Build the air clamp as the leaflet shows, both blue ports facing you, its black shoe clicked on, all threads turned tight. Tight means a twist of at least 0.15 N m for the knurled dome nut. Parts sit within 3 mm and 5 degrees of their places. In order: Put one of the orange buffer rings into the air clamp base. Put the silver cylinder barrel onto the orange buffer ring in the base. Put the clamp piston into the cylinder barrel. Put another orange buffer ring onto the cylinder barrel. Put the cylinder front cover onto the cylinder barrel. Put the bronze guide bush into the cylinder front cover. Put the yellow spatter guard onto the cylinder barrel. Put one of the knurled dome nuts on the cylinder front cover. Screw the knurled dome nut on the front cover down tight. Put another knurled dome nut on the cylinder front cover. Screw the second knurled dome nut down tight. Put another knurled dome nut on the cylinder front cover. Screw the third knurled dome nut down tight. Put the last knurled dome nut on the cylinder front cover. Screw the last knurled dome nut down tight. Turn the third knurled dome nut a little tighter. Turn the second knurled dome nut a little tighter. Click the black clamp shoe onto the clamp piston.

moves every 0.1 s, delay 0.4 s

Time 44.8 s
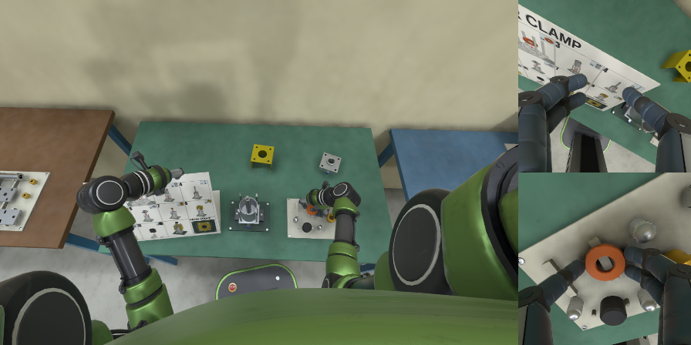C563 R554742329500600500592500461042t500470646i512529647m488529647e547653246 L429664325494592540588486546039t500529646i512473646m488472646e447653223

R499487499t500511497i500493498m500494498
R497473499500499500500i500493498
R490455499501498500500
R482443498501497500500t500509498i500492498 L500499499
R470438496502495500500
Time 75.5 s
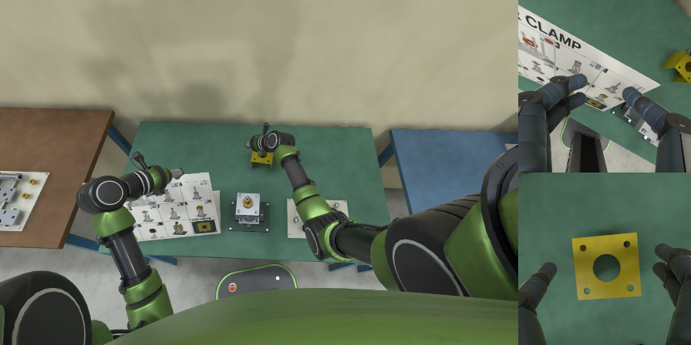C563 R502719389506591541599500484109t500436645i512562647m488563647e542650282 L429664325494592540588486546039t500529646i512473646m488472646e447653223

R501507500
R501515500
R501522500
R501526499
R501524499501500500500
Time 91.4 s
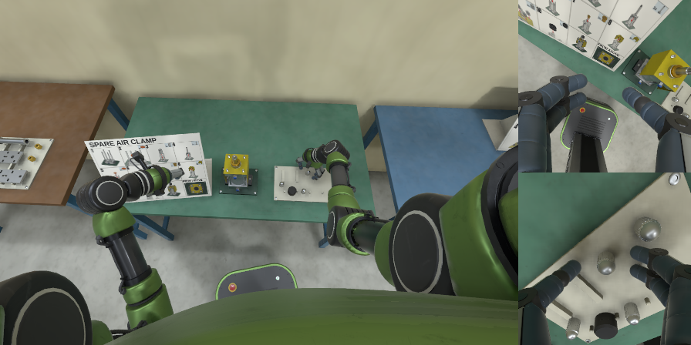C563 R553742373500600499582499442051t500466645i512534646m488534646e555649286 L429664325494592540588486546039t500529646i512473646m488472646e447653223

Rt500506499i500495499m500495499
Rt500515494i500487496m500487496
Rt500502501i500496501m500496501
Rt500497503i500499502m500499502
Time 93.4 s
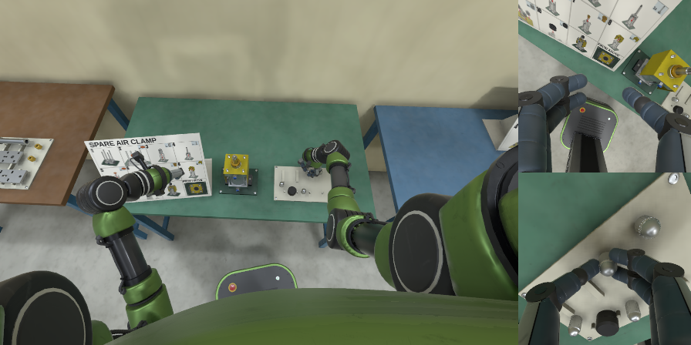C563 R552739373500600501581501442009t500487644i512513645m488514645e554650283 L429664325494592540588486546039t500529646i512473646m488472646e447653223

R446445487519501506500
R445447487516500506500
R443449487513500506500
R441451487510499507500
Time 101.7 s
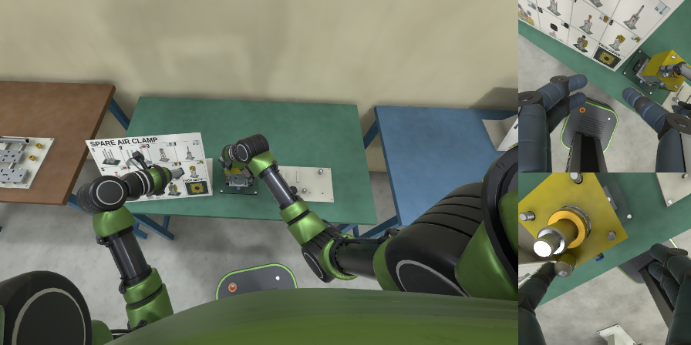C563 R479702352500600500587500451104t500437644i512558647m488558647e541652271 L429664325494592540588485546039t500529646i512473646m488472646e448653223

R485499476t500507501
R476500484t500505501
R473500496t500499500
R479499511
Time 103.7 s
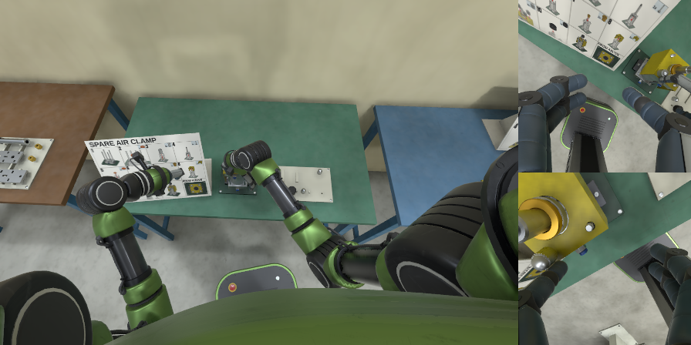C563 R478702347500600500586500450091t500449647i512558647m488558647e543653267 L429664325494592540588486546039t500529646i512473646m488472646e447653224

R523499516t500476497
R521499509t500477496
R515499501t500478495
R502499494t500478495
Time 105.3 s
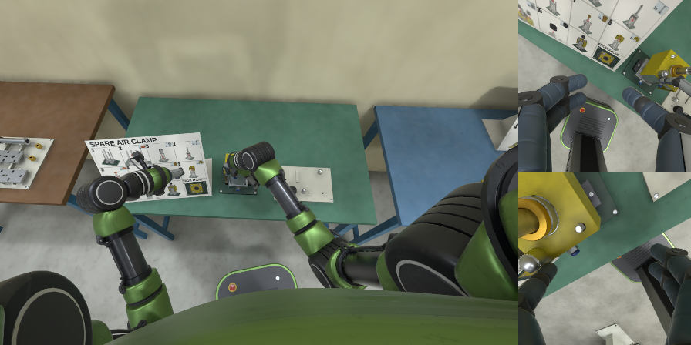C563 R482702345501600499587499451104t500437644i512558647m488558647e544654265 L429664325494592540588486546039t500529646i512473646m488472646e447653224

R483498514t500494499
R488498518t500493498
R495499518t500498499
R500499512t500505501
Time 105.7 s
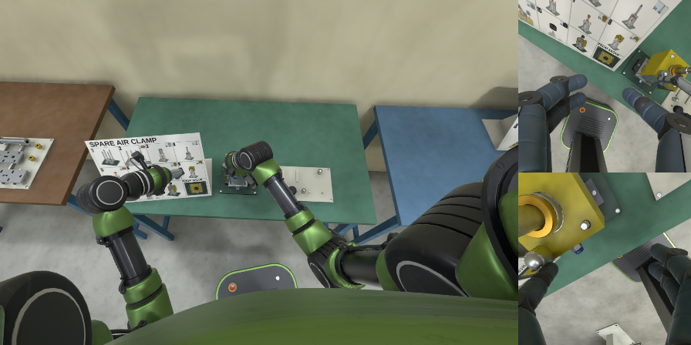C563 R480702345501600499587499451102t500439645i512558647m488558647e544653266 L429664325494592540588486546039t500529646i512473646m488472646e447653224

Rt500507502
Rt500507502
hold
hold
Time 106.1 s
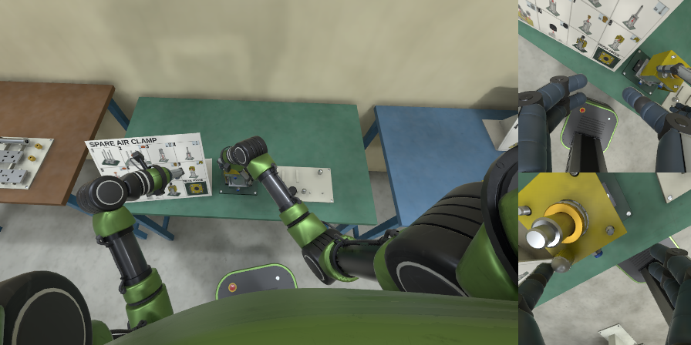C563 R477702350500600500587499451108t500433644i512558647m488558647e541653270 L429664325494592540588486546039t500529646i512473646m488472646e447653223

Rt500504501
R502500500
R507499503t500504500
R513499506t500504500
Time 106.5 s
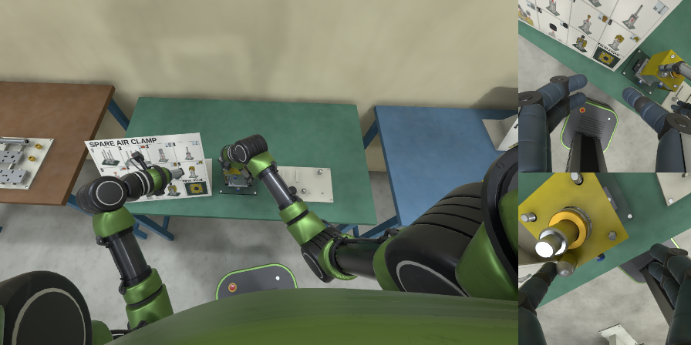C563 R477702351500600500587500451102t500438645i512558647m488558647e540652271 L429664325494592540588486546039t500529646i512473646m488472646e447653223

R520499503
R523500497t500505501
R520500488t500507501
R513500480
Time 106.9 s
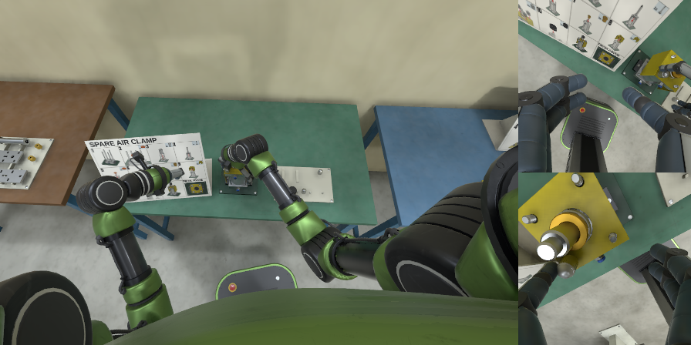C563 R477702352500600500587500451101t500439645i512558647m488558647e540652271 L429664325494592540588486546039t500529646i512473646m488472646e447653223

R503500475t500509502
R494500476
R491500481
R493499490t500498500
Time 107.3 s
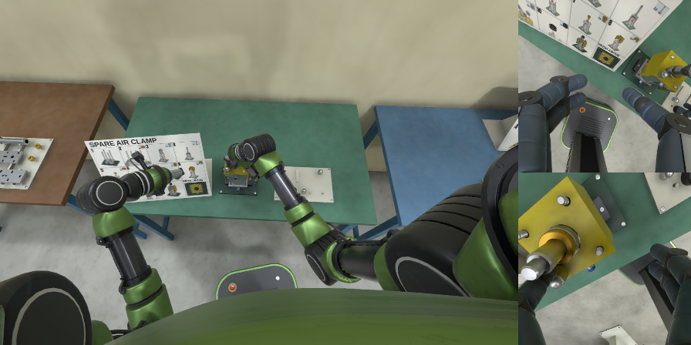C563 R483702352500600501587500450102t500439645i512558647m488558647e542653269 L429664325494592540588486546039t500529646i512473646m488472646e447653222

Rt500496499
Rt500496499
hold
Rt500498500
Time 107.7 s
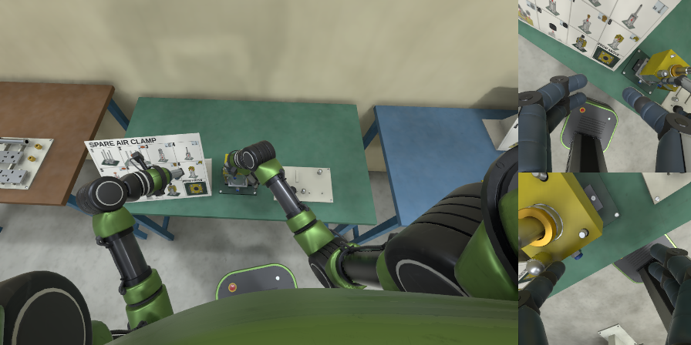C563 R482702346500600500587500450095t500446646i512558647m488558647e544654265 L429664325494592540588486546039t500529646i512473646m488472646e447653223

R500499499t500497500
R493499500
R487499502t500497499
R483499506
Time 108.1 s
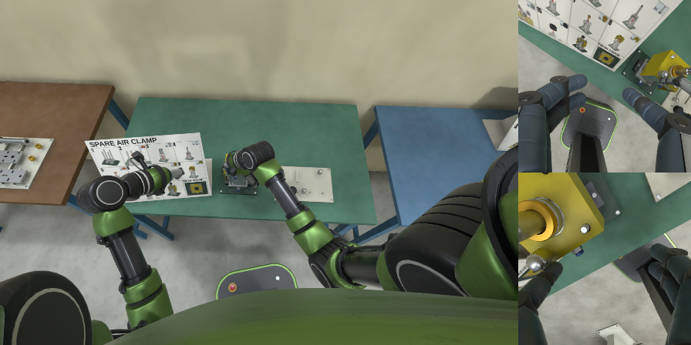C563 R482702345500600500587500451098t500443646i512558647m488558647e544653265 L429664325494592540588486546039t500529646i512473646m488472646e447653223

R484499512
R489499516t500491499
R495500518t500491499
R500499516t500491498
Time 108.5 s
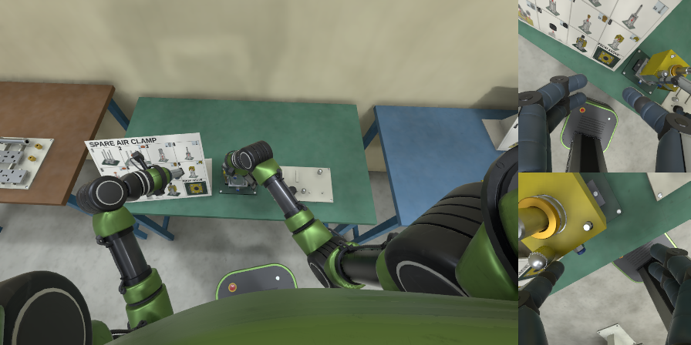C563 R480702346500600500587500451095t500445646i512558647m488558647e544653266 L429664325494592540588486546039t500529646i512473646m488472646e447653223

Rt500495499
Rt500501500
Rt500504501
R501499498
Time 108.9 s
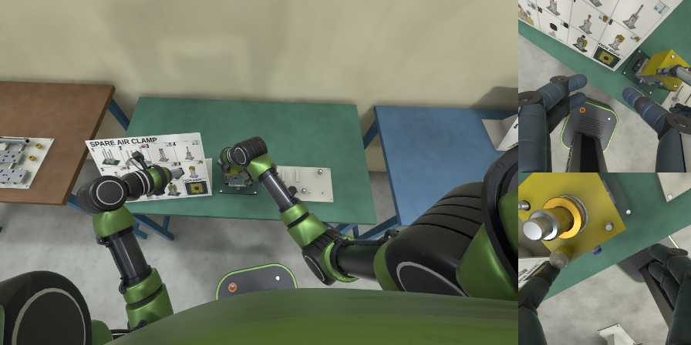C563 R476702350500600500587500451102t500438645i512558647m488558647e541653271 L429664325494592540588485546039t500529646i512473646m488472646e447653224

hold
R501500500t500503501
R506500504t500504501
R513500506
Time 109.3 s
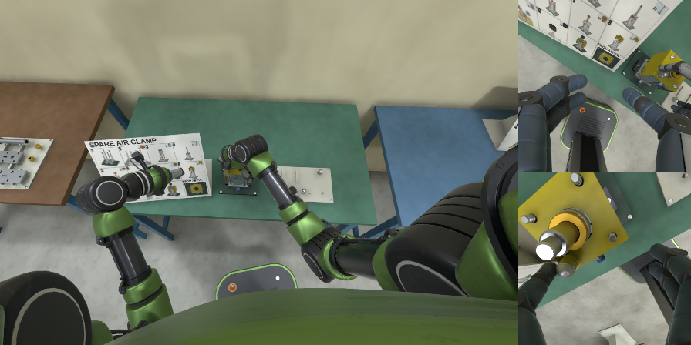C563 R477702351500600500587500451102t500438645i512558647m488558647e540652271 L429664325494592540588486546039t500529646i512473646m488472646e447653223

R520499503t500504500
R524499497
R520499487
R513500480t500508501
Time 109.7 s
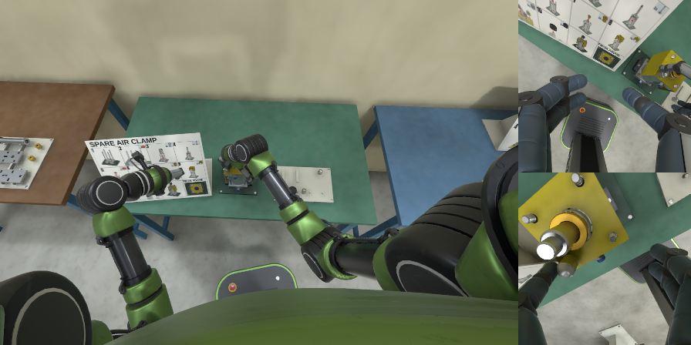C563 R477702352500600500587500451101t500439645i512558647m488558647e540652271 L429664325494592540588485546039t500529646i512473646m488472646e447653223

R503500476
R494500476t500506501
R491500479t500506501
R490500481
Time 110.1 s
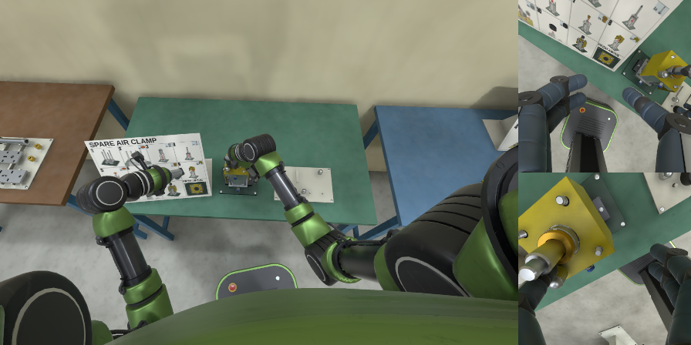C563 R483702352500600501587500450103t500438645i512558647m488558647e542653269 L429664325494592540588486546039t500529646i512473646m488472646e447653222

hold
Rt500507502
hold
hold
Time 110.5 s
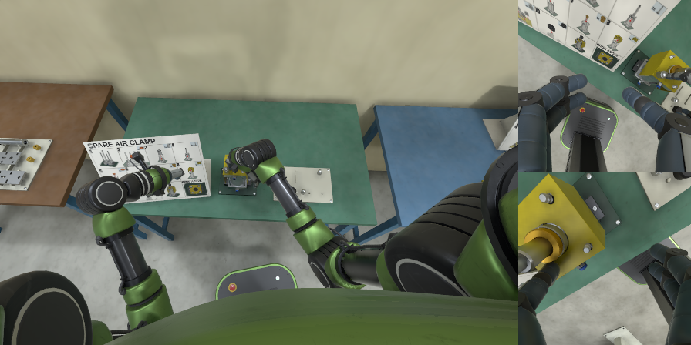C563 R483702348500600502584501446101t500440645i512558647m488558647e543653263 L429664324494592539588486546039t500529646i512473646m488472646e446653221

R496501488t500507501i500497500m500497500
R500501493t500512500i500489500m500489500
R504501497t500511500i500489500m500489500
R507498500t500512500i500489500m500489500
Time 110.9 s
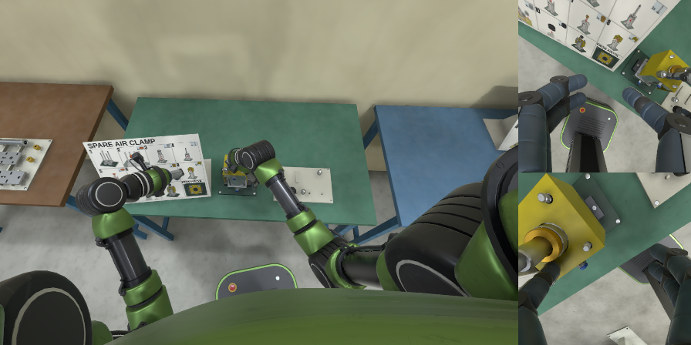C563 R482701347500600502583501444100t500440646i512558647m488558647e543653263 L429664324494592539588486546039t500529646i512473646m488472646e446653220

R507487503t500511500i500489500m500489500
R506473506t500511500i500488500m500488500
R510457507503497501500t500512500i500488500m500488500
R517448507506498503500t500512500i500488500m500488500
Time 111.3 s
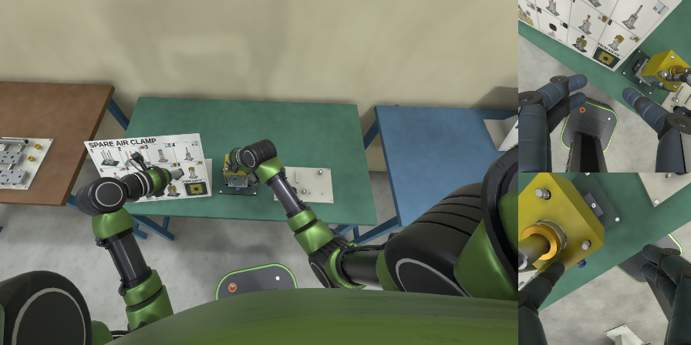C563 R484702347500600500585500447082t500448646i512548647m488548647e544653264 L429664324494592540588486546039t500529646i512473646m488472646e447653221

R531455507513498505500t500512500i500488500m500488500
R543470508518499506500t500512500i500487500m500488500
R554489510522499507500t500512500i500494500m500494500
R561502513524500507500t500506500i500495500m500494500
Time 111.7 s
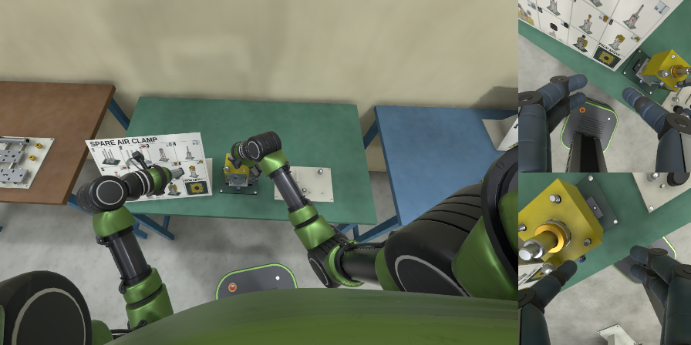C563 R486694351500600502587501451055t500462646i512534647m488535647e544653267 L429664325494592540588486546039t500529646i512473646m488472646e447653223

R566514516522500505500t500501499m500498499
R568522518519500503500t500504499i500494499m500495499
R568528519514500499500t500501500i500499500m500499500
R567533519509499496500t500505499i500497499m500497500
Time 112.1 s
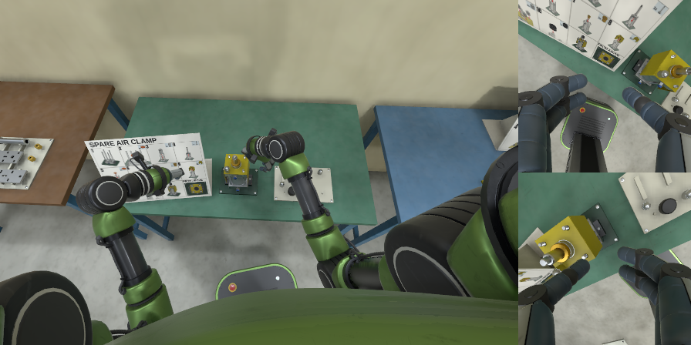C563 R499685354493598519587516454029t500476646i512522647m488523647e549654259 L429664325494592540588485546039t500529646i512473646m488472646e447653223

R564537519503498494500t500501500i500501500m500500501
R562541518498497493500
R559544518493496493500t500499501m500501500
R558547517488495494500
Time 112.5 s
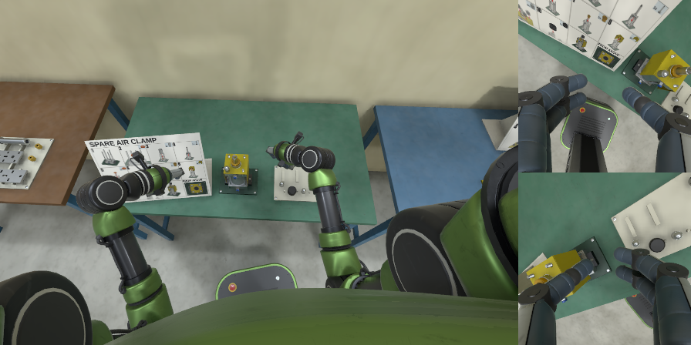C563 R519691360489592537587527458023t500479645i512519647m488520646e551654248 L429664325494592540588486546039t500529646i512473646m488472646e447653223

R556549517485495495500
R555550517482495495500
R554551517480495495500
R552550517479496496500
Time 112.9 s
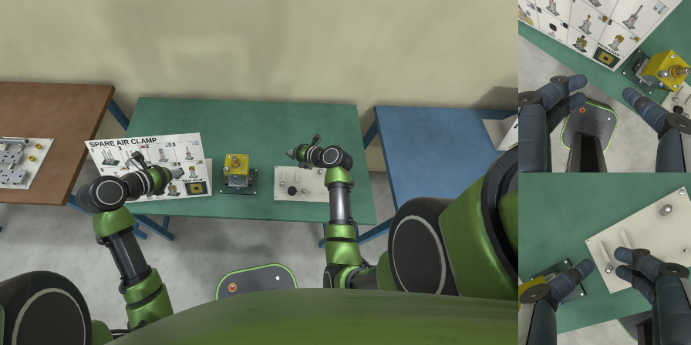C563 R538704366494593535590521461022t500479645i512519646m488519647e550654252 L429664325494592540588486546039t500529646i512473646m488472646e447653223

R544542514481497496500
R534532510485498497500
R521519505490498498500
hold
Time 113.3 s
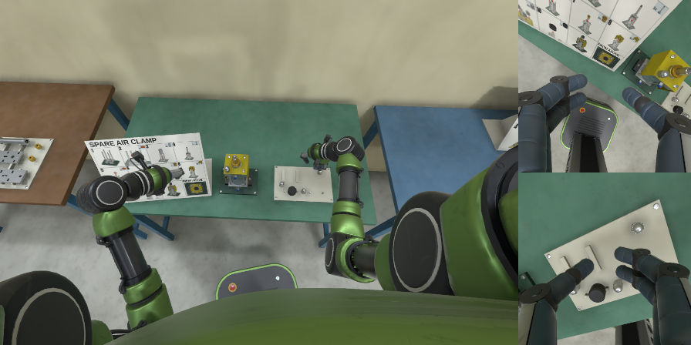C563 R555720372497599517593509463023t500479646i512519647m488520647e553653270 L429664325494592540588486546039t500529646i512473646m488472646e447653223

hold
hold
hold
hold
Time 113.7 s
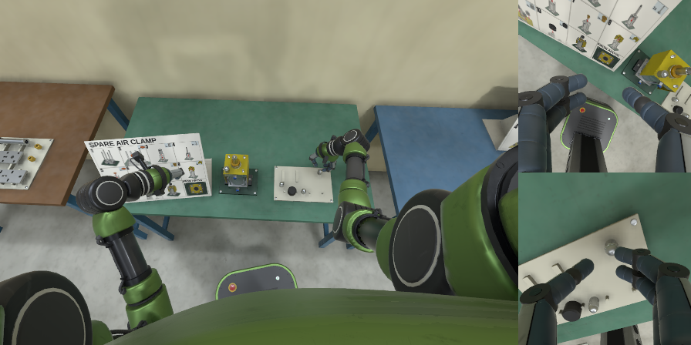C563 R565731374499600501594501465023t500479646i512519647m488520647e559648288 L429664325494592540588486546039t500529646i512473646m488472646e447653222

R501507499
R502515498
R502522497
R502525497
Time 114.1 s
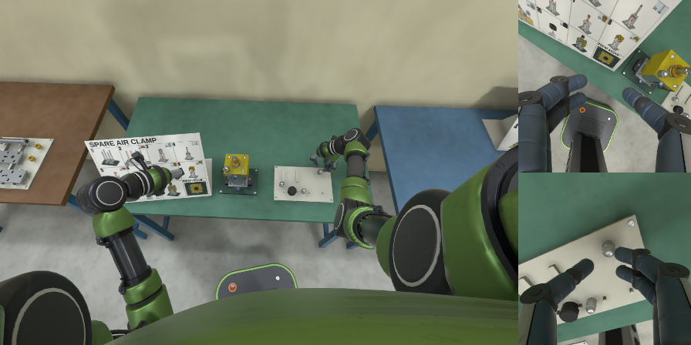C563 R566731375500600500594500465023t500479646i512519647m488520647e560647290 L429664325494592540588486546039t500529646i512473646m488472646e447653223

R501524498
R501521499
R500514499
hold
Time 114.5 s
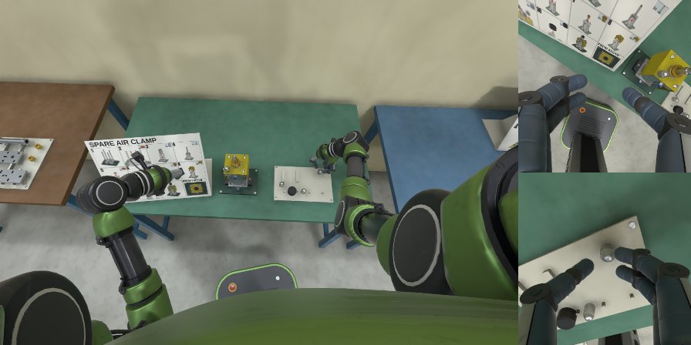C563 R566736374500600500594500465023t500479646i512519647m488520647e560647291 L429664325494592540588486546039t500529646i512473646m488472646e447653223

hold
hold
hold
R500499499500501500500t500505500i500496500m500496500
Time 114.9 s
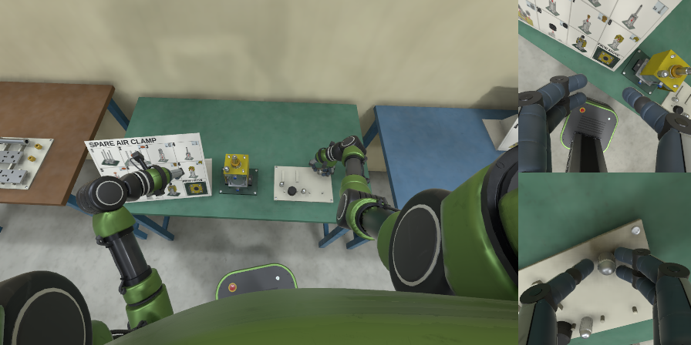C563 R567742374500600500594500465023t500479646i512519647m488520647e562645295 L429664325494592540588486546039t500529646i512473646m488472646e447653223

Rt500506500i500495500m500495500
Rt500506500i500495500m500495500
R500499499500500500500t500506500i500495500m500495500
Rt500503500i500495500m500495500
Rt500502499i500499499m500499499
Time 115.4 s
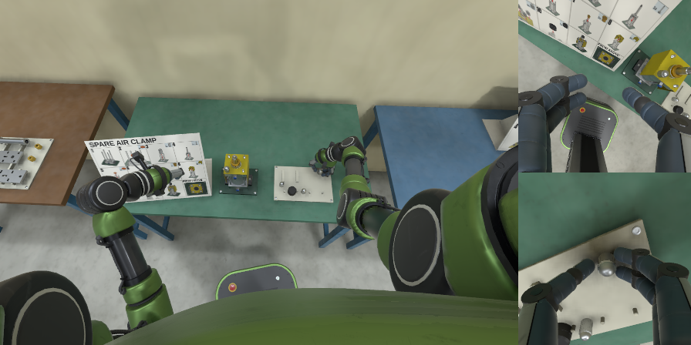C563 R567742374500600500594500465019t500482646i512518647m488518647e562645296 L429664325494592540588486546039t500529646i512473646m488472646e447653223

Rt500506497i500497498m500497498
R498497499t500510495i500494497m500494497
R494487502502499500500t500511495i500492497m500491497
R486477505505497499500
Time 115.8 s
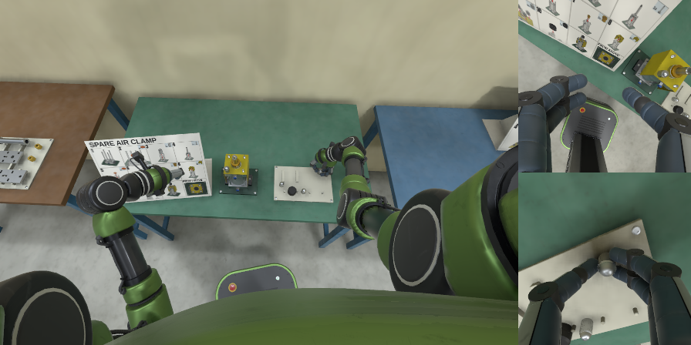C563 R567742374500600500594500465011t500486646i512513647m488514647e562645296 L429664325494592540588486546039t500529646i512473646m488472646e447653223

R471471514510494499500t500509497i500491497
R455471522516492499500
R443473529520490500500
R437474531522489500500
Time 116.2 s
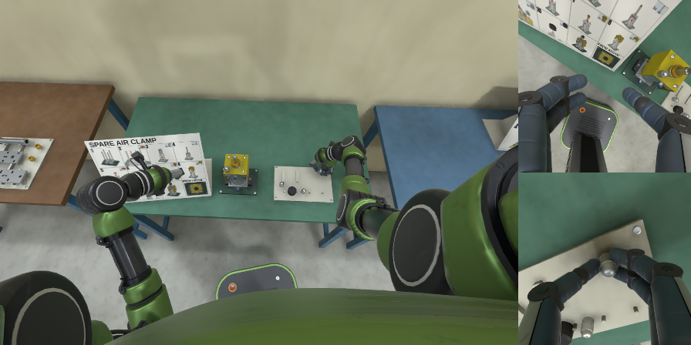C563 R566741375500600501594500465008t500488644i512514646m488514646e561645295 L429664325494592540588486546039t500529646i512473646m488472646e447653223

R435474532522489501500
R433474530520489501500
R432472527518488502500
R431471522516488502500
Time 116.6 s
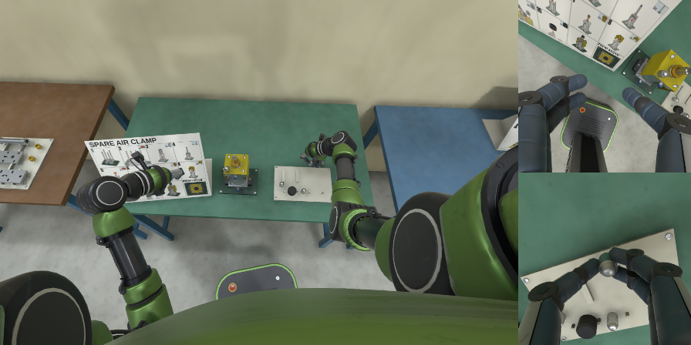C563 R553732382500599516596504473008t500488645i512513646m488514646e556648289 L429664325494592540588486546039t500529646i512473646m488472646e447653223

R430470516513487502500
R430469511510486502500
R429468504506485501500
R429467498502484500500
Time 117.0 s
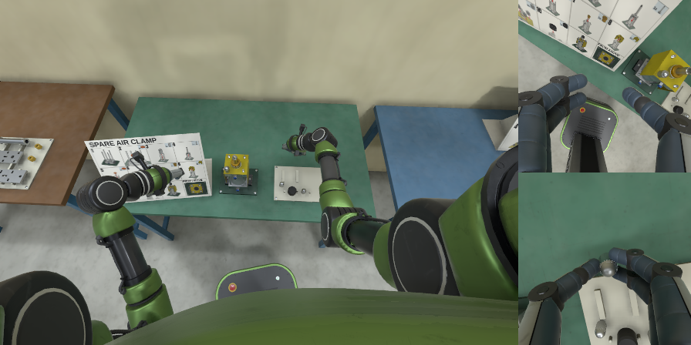C563 R532724392496593536599509487008t500488645i512513646m488514646e551649287 L429664325494592540588486546039t500529646i512473646m488472646e447653223

R430466490496483498500
R432466483492482496500
R436466475487482493500
R441467470484483491500
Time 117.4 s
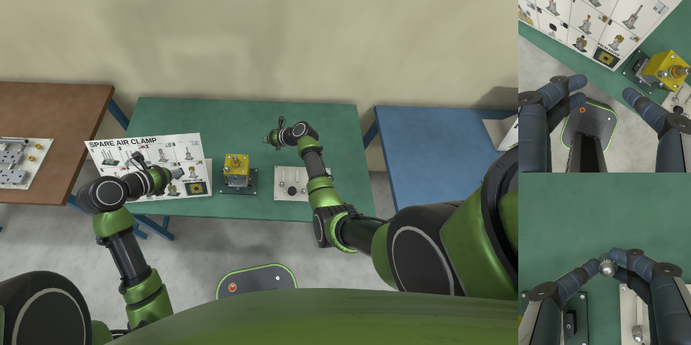C563 R511715396489589544599511502008t500488645i512513646m488514646e546649287 L429664325494592540588486546039t500529646i512473646m488472646e447653223

R446469466482485489500
R451472463481486487500
R454473462481487486500
R457476463481488486500
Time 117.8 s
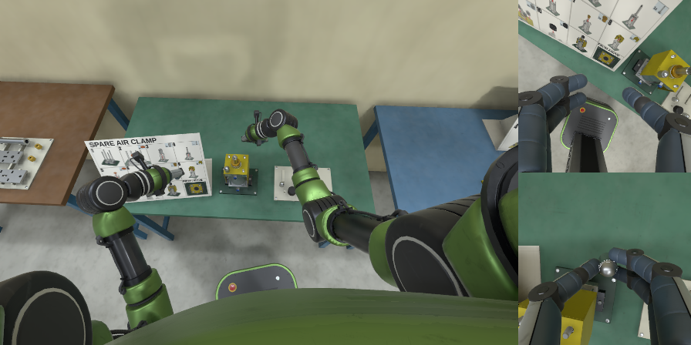C563 R490705390486593534598507520008t500488645i512513646m488514646e540647292 L429664325494592540588486546039t500529646i512473646m488472646e447653223

R466489469485491488500
R476502478489493491500
R487508486
hold
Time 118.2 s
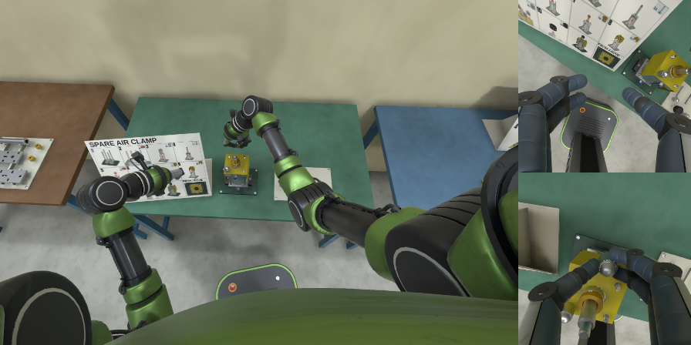C563 R475697379495599514594500534008t500488645i512513646m488514646e532642298 L429664325494592540588486546039t500529646i512473646m488472646e447653223

hold
R500500498
hold
hold
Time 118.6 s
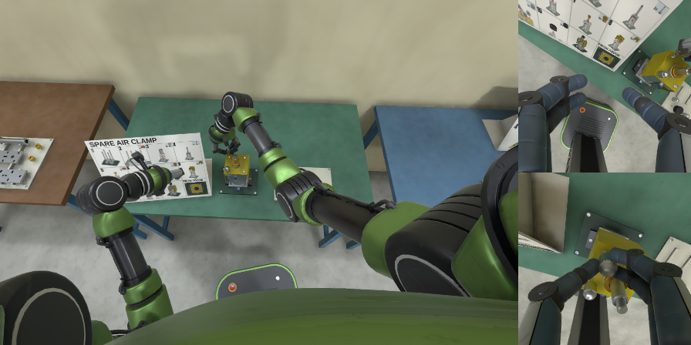C563 R467697372504600503591495541008t500488645i512513646m488514646e524637303 L429664325494592540588486546039t500529646i512473646m488472646e448653223

R500503500
R501506500
R501509500499500500500
R501510500
R501509499
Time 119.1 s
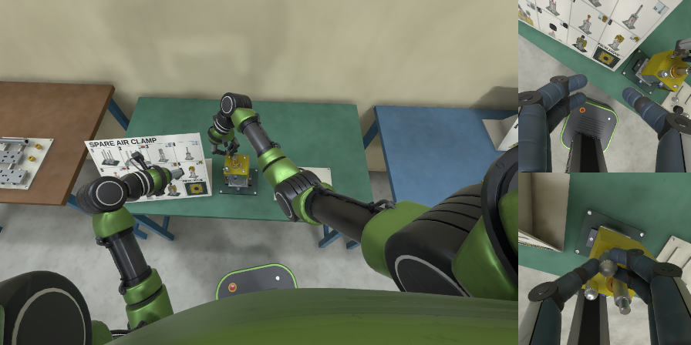C563 R467697372505600502591495541008t500488645i512513646m488514646e523637303 L429664325494592540588486546039t500529646i512473646m488472646e447653223

R501508499
R501506499
hold
hold
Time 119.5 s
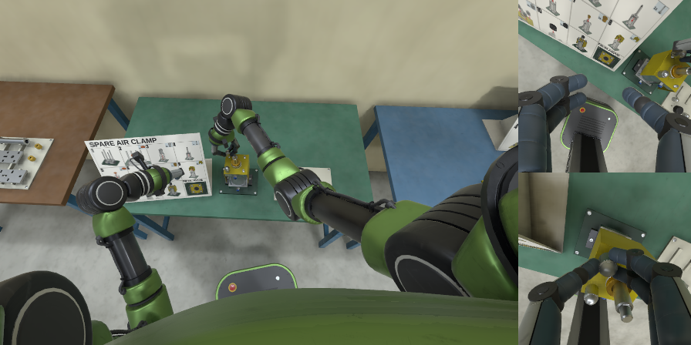C563 R467700372505600501591495541008t500488645i512513646m488514646e523637304 L429664325494592540588486546039t500529646i512473646m488472646e447653223

hold
Rt500506498i500493498m500493498
Rt500502499i500498499m500498499
R502499501t500499500i500501500m500501500
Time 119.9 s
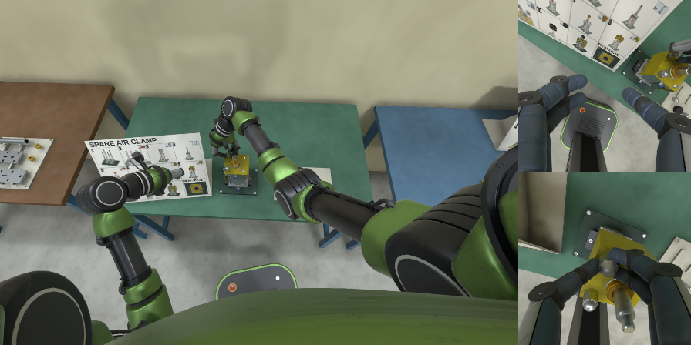C563 R467702372505600501591495541008t500488645i512513646m488514646e523636304 L429664325494592540588486546039t500529646i512473646m488472646e447653223

R504499502500501501500t500498500i500502500m500502500
R507499503t500497500i500503500m500503500
R509499503t500496500i500505500m500504500
R509499502500500501500t500487500i500512500m500512500
R510499502t500478499i500519500m500519500
R509499502500499501500t500469497i500524500m500524500
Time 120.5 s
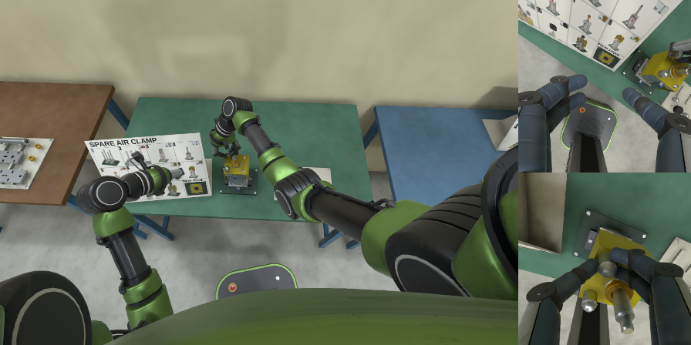C563 R467702372504600501591496541013t500485645i512515646m488516647e523636304 L429664325494592540588486546039t500529646i512473646m488472646e447653223

R509498502t500472499i500527500m500526500
R508498502500500502500t500479500i500525500m500524500
R509499502t500489501
R509499502m500508499
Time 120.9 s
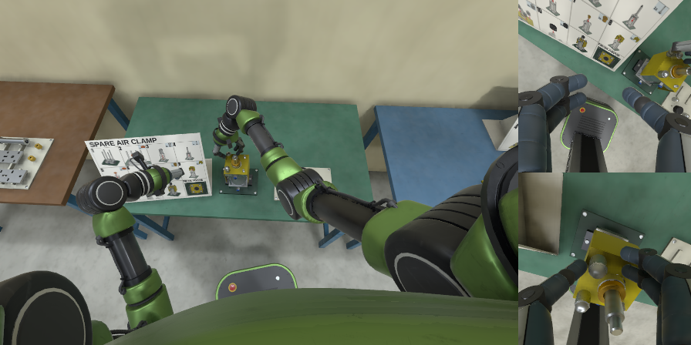C563 R470702373503600501591497541046t500467646i512529647m488530647e525637304 L429664325494592540588486546039t500529646i512473646m488472646e447653223

R509499502499500501500t500499500
R508499502
R508499503
R508499503500500501500
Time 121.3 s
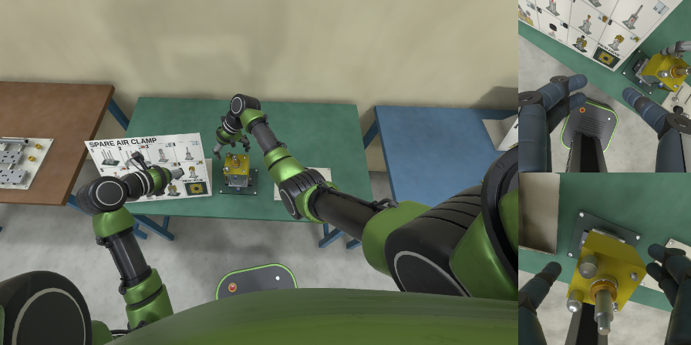C563 R472702374502600501591498541098t500441645i512556647m488556647e526637304 L429664325494592540588486546039t500529646i512473646m488472646e447653223

R509499504
R510499510500500501500
R511499516
R515498520
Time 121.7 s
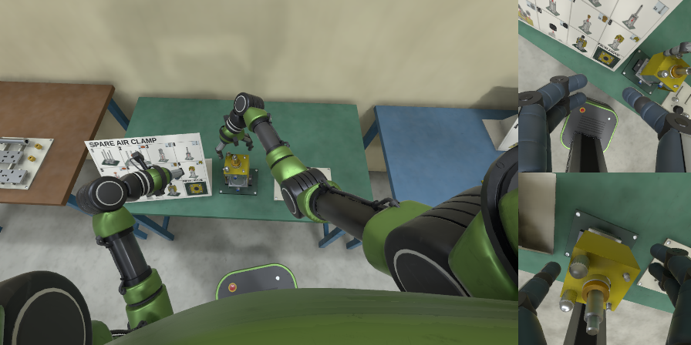C563 R474702375501600500591499541100t500441645i512558647m488558647e527637305 L429664325494592540588486546039t500529646i512473646m488472646e447653223

R519499517
R523499507
R524499495t500504501
R518499482t500505501
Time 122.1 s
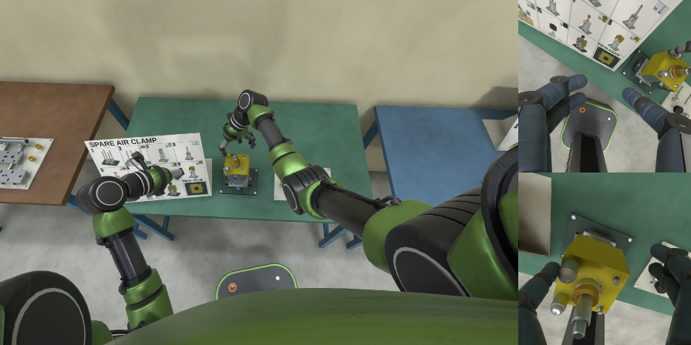C563 R477702379500600500591500541101t500440645i512558647m488558647e528636307 L429664325494592540588486546039t500529646i512473646m488472646e447653223

R509500474
R497501472t500502501
R486500479t500498500
R479500491t500495500
